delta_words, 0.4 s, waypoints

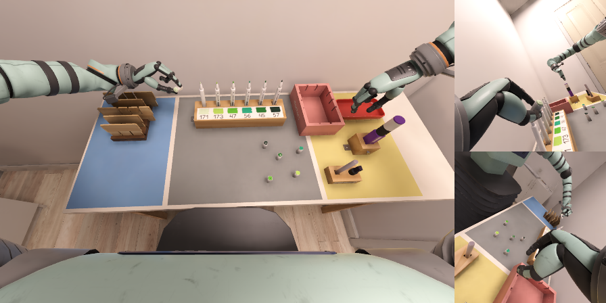R 339 342 282, 3 100 -6, -100 3 -1, 14, tips 13 20 104, 13 58 105, 5 36 62. L -149 369 385, 80 58 -17, -60 73 -33, 3, tips 13 -28 104, 14 -51 106, 6 -37 56. Base. Head 0 57. Camera 551, 0 90 43, 100 0 0

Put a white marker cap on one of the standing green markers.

R right 0 open 1t500501500i500500500m500500500 L right 15 up 15 away 13 tipnear 21 ccw 12 tipright 5 close 3t500495498i501506499m500500500 B500500500
